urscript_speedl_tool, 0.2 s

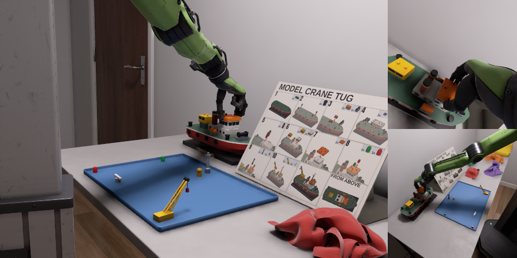R 124 260 1382, 0 100 2, 84 -1 54, 49, tips 14 13 124, 24 78 125, 7 78 125, -10 43 56. Base. Camera 397, 1 22 98, 100 -2 0

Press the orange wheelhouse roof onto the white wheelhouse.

speedl(in_tool([-0.006, -0.007, 0.023, 0.00, 0.03, -0.03]), a=5)
rq_move(163)
set_thumb([0.005, 0.003, -0.005])
set_index([0.000, -0.002, -0.005])
set_middle([0.000, 0.000, 0.000])
set_ring([0.000, 0.000, 0.000])
set_base([0.000, 0.000, 0.00])
